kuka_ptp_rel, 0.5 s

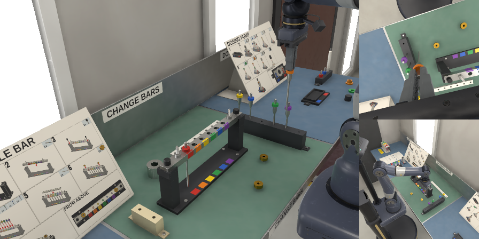R joints 27 2 92 0 85 -28, 342 -148 319, 0 -1 -100, -1 100 -1, 7. Torso joints 530. Base. Camera -71 863 712, 58 -67 -47, -77 -63 -6

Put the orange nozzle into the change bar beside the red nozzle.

PTP_REL {A1 -24.33, A2 3.71, A3 -5.21, A4 -0.08, A5 1.53, A6 24.33}
GRIP(0.0)
